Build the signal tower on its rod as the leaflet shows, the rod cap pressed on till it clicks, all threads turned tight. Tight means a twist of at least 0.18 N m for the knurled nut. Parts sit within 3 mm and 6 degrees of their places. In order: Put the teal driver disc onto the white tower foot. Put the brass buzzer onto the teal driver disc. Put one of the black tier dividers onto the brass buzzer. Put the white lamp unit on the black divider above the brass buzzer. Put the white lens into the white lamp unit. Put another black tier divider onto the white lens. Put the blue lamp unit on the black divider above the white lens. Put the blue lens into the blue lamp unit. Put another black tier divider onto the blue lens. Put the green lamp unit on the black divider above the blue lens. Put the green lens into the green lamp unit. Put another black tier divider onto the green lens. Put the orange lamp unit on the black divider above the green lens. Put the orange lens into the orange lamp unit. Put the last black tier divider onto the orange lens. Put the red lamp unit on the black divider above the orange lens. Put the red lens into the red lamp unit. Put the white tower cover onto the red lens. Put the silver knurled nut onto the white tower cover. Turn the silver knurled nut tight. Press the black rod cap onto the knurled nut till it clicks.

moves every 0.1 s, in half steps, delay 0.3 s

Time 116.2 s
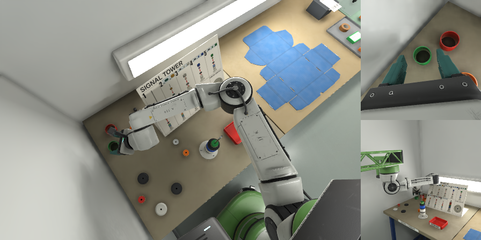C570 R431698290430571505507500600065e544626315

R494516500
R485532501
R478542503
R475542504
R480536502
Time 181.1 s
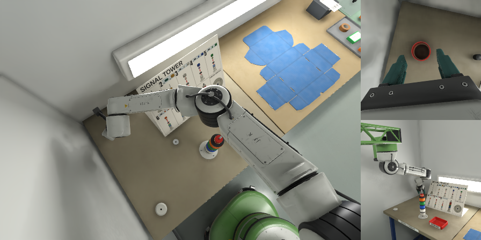C570 R424699310456587523547500588065e526615302

R482534509
R487522506502500501482
R494512504
hold
hold
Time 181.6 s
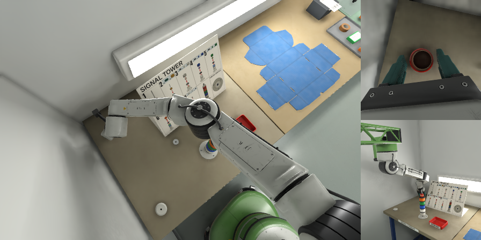C570 R419709312456587524547500588065e519621294

hold
hold
hold
hold
R500500500500502500497
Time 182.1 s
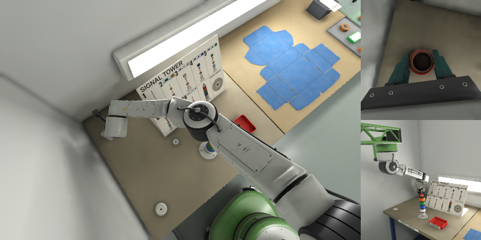C570 R418710312456587524547499588049e518622293

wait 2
R510486495
R523472489
R541452484
R558440477
R571432477
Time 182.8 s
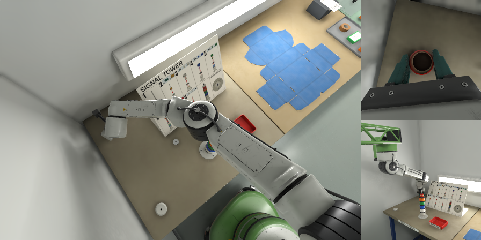C570 R419709312456587524548499588049e519621294

R580432476498498499500e576448555
R584432477498492499500e578448549
R585434478498486499500e582446544
R587438479498480499500
R589438479501476498500
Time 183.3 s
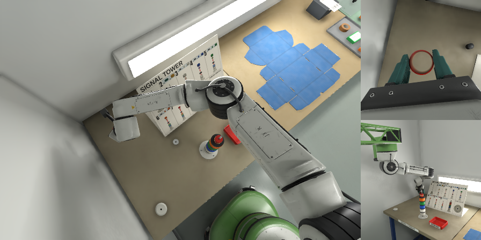C570 R434694307456586524548500588049e535610308

R589440479501472498500
R589440479498470499500
R590442482498468499500
R592442482500464500500
R592442482500462500500
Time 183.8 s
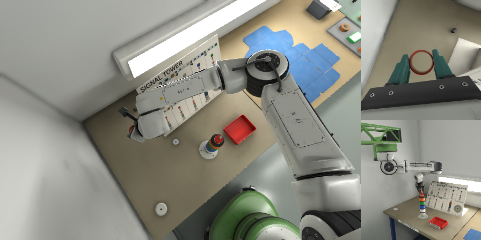C570 R457677301452586516531499595049e558596318

R594444483498464499500
R594444485498464499500
R594444485500466500500
R594444485500468500500
R594446485498472499500
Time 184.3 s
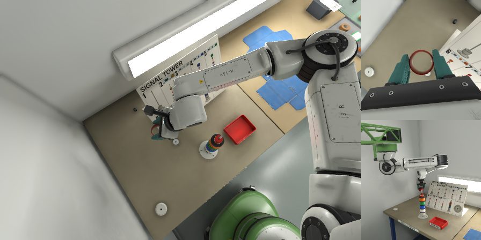C570 R482662297450587501500499600049e585581318

R595446488498474499500
R595448488499478502500
R597452486499484502500
R597456486
R589470486500496500500
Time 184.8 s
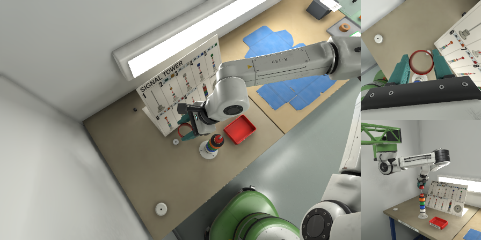C570 R507648293452587487474500597049e614573308

R577484484
R556498485
R534504488
R515506494
hold
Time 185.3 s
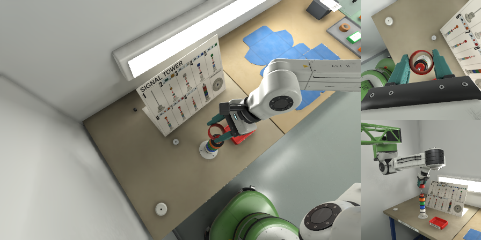C570 R531639289453587484467499594049e639572288

R500500500
hold
R500500500
R500510500
R499522502
R500538500
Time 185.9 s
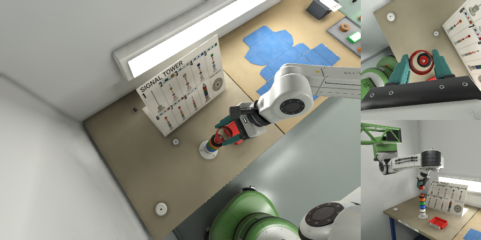C570 R536640287453587484467499594049e643573284

R500550500
R500556500
R500554500
R502544501
R502530501
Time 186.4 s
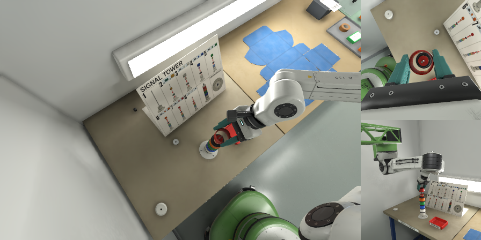C570 R536648287453587484467500594049e643577285

R500520500
R501514498
R500506500
hold
hold
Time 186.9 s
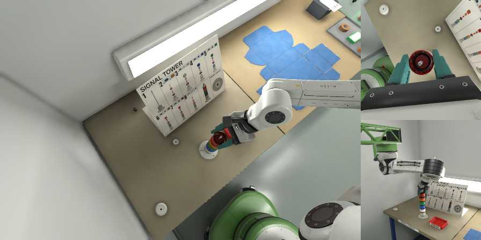C570 R536658288453586484467500594049e642584287

hold
R500498500500500500515
hold
hold
hold
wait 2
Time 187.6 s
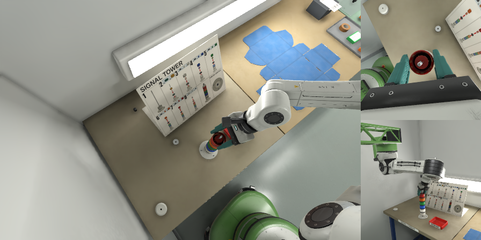C570 R536659288453587484467499594055e642585287

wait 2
R508486503
R516472503
R523454506
R522444503
R508450494501494498500
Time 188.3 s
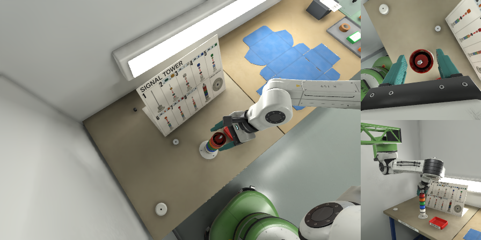C570 R537657288453587484467499594064e642584286

R487470483501490496500
R461498470501486496500
R443520458502482494500
R431536449502480494500
R427546446502478494500
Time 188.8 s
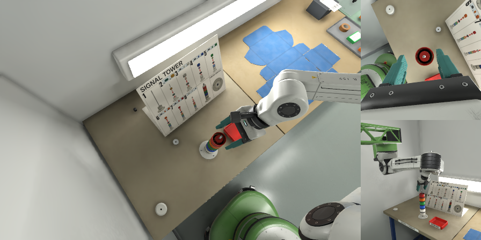C570 R538647286455588482462499593064e645576283

R428550444504478495500
R431550443504476493500
R434550440504474493500
R435552436504472493500
R439554435506472494500
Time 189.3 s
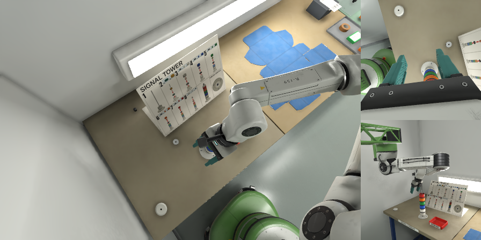C570 R520658273464590476445500583064e620579305

R442556434509470492500
R446558434508468494500
R450562435508468494500
R453566438508470494500
R455570439508472496500
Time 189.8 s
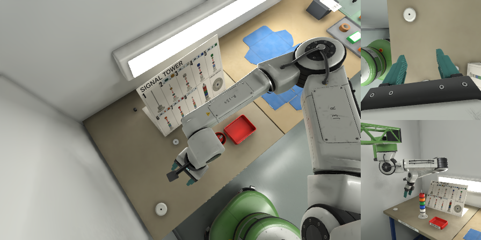C570 R503672256477594474425500566064e582588319

R460572438506474496500
R463570439505478497500
R468562443504484499500
R477552450503490499500
R483536463
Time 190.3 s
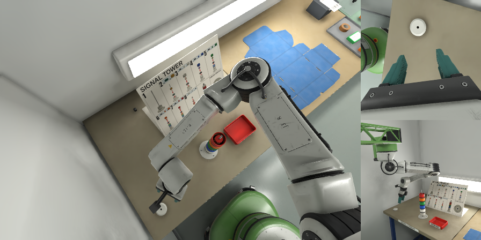C570 R491691239488596475410501544064e548602315

R489522475500498500500
R496510488
hold
hold
hold
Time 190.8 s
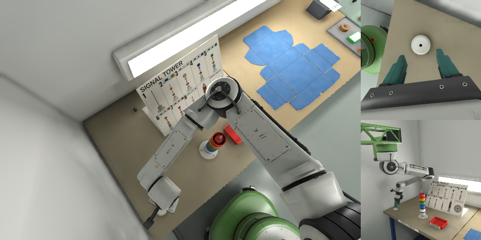C570 R486702229491597476407501538064e534612307

R496514492
R492530485
R491542478502500501500
R491544478
R494536481
R496522488499500502481
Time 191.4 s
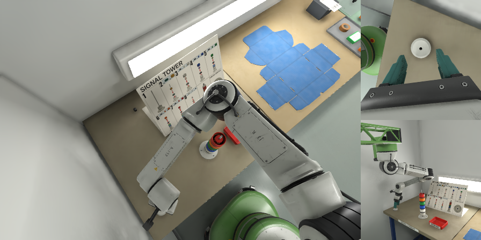C570 R485705227491596475407501538064e532615305

R497510495
R499504497
hold
hold
hold
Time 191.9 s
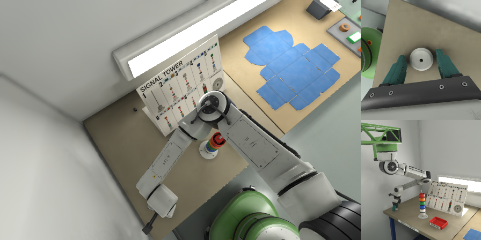C570 R484713223490597476407500538064e529621301

hold
hold
R500498500500500500495
hold
hold
R500500500
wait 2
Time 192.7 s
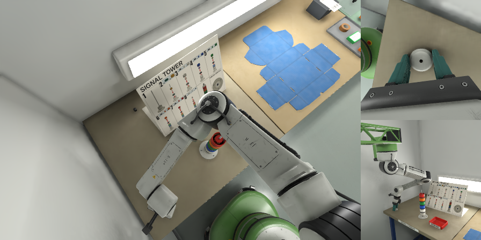C570 R484713223490597476407500538048e529621301

R504488508500502500500
R508472520500504500500
R518452535500508500500
R524440548500512500500
R530430556500516500500
R534426562501516498500
R538424563501518498500
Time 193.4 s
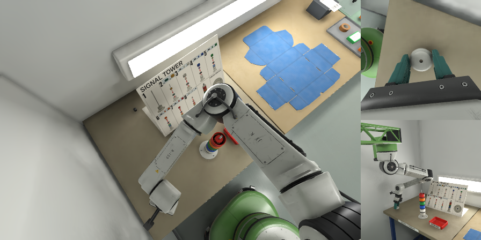C570 R486706228489597477409499542048e532617304

R538424561500520500500
R540426562500524500500
R540426562498526499500
R539426560498528499500
R541426560501530498500
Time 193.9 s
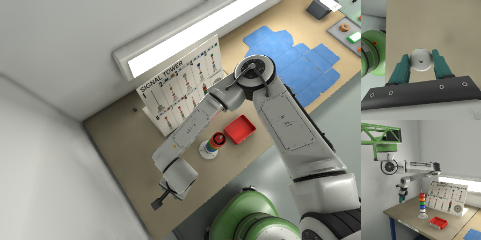C570 R495686244485597479418499557048e551601316

R544426559501532498500
R547426556500532500500
R551428555500530500500e611444482
R556430554500526500500e613442472
R558432553500524500500e614444462
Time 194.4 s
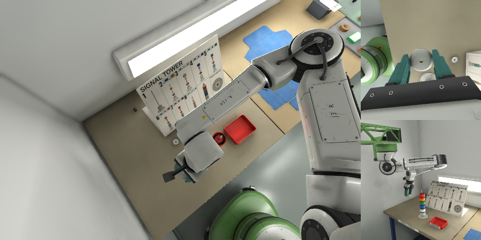C570 R507666261480597483436500577048e576583319

R563436553500522500500e616446450
R566444554500520500500
R568450555500518500500
R563466553500516500500
R555484550500514500500
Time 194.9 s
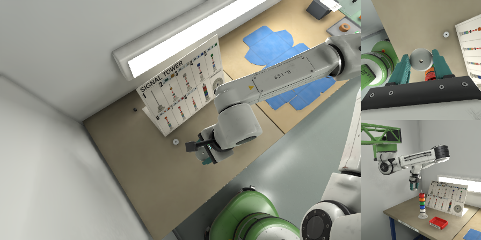C570 R522648275477597489456500590048e606568311

R540498539500508500500
R523504525
R511506512
hold
hold
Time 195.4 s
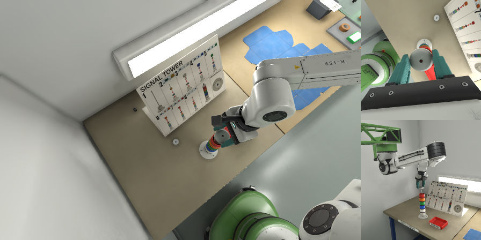C570 R536643287475596491466500594048e630563295

hold
hold
hold
R498500499
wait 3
R500504500
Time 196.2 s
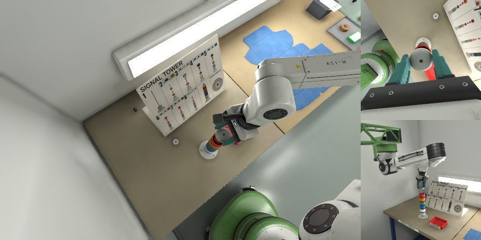C570 R537643288475597491466500594048e631564295

R500510500500502500500
R500514500
R500516500
R500520500
R500524500
R500530500
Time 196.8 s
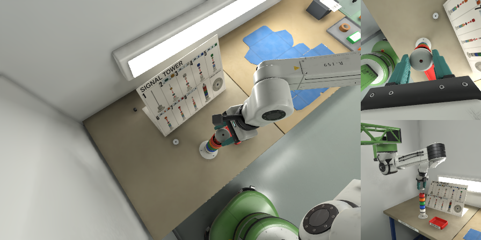C570 R537645288475597491467500594048e630565295

R500534500
R501530498
R500520500500500500516
R500510500
hold
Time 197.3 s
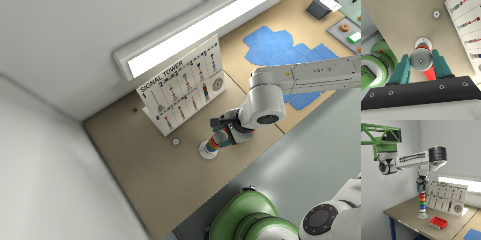C570 R537653288475597491467500594048e630570297

hold
hold
hold
hold
hold
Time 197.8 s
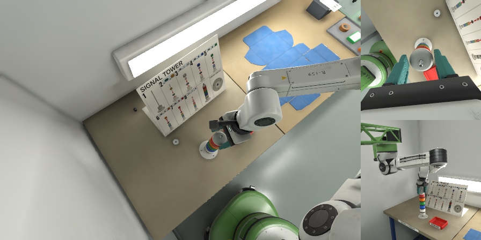C570 R537655288475596491467500594060e629572298

R511488504
R520474509501502498500
R521464513501506496500
R512462515501510496500
R484474511502514494500
R451490507502516494500
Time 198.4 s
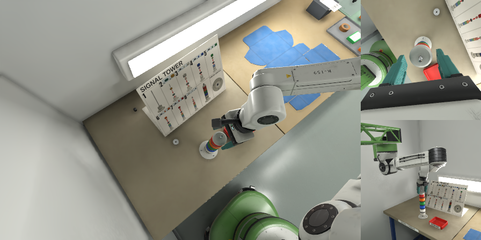C570 R539653289476597492467500595064e631570296

R421512503503516492500
R410530499503520492479
R408548497501524490500
R418564498501526490500
R437580504502530488500
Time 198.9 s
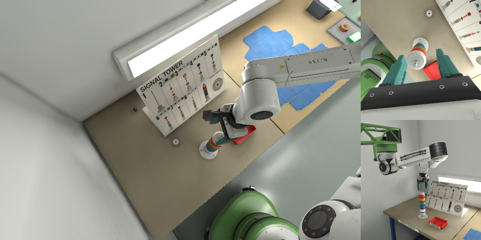C570 R531648291480598496479500598064e620564302

R458592513500534487500
R470598520500532487500
R476600521500530487500
R477600518499524489500
R478600514498520493500
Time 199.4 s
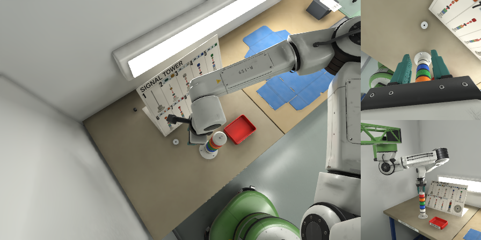C570 R512667292490600500505500600043e589574317

R484592505499514496500
R487580500501510496500
R491556497501506498500
R493536496
R499516497
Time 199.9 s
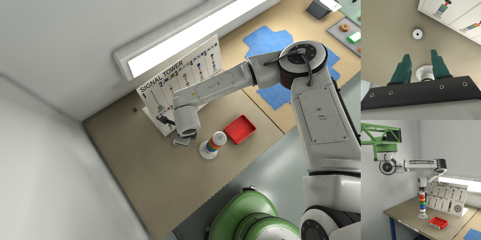C570 R506694296499600500525500597043e574593319

hold
hold
hold
R500500500
R496508501
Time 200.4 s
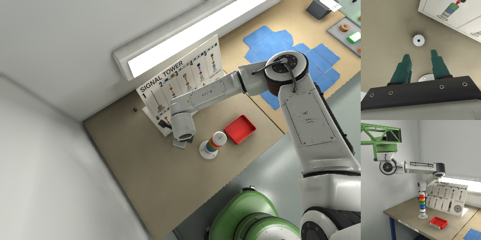C570 R505702296500600500528500596043e571599318

R488522504
R479536506
R477544507
R477540505
R484528505
R491516503
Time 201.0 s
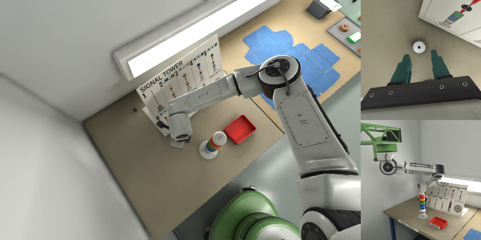C570 R502708296500600500528500596043e568603317

hold
hold
R501500498500500500477
R500500500
hold
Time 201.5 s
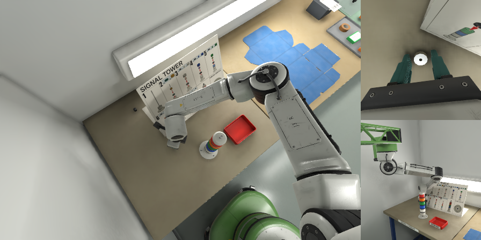C570 R499714297500600500528500596043e564608316

hold
hold
hold
hold
hold
R503484499500504500490
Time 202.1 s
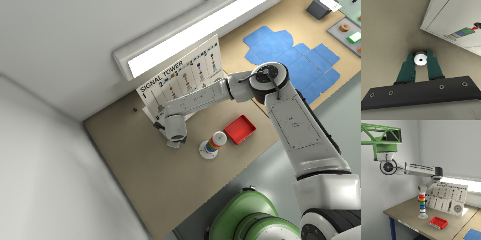C570 R499714297500600500528500596027e564608316

R505466497500506500500
R510440495500510500500
R512420489500514500500
R518406485500518500500
R521402482498522499500
R526402479499528497500
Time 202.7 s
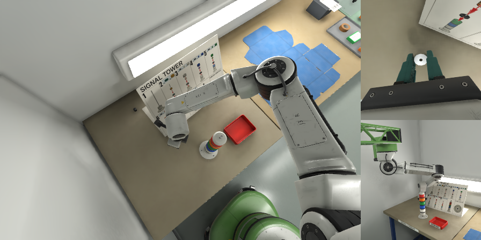C570 R500705297500600500533500594027e566604317

R528402478501532498500
R532404479500532500500
R538404481498534499500
R544408483498534499500
R549410487500532500500
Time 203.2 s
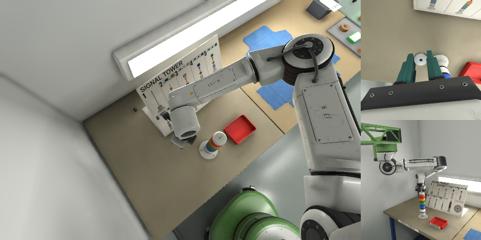C570 R506679291500600501555499584027e575587319

R556412489500530500500e572442480
R559416493500528500500
R565422496500528500500
R568430498498526499500
R565452501498524499500
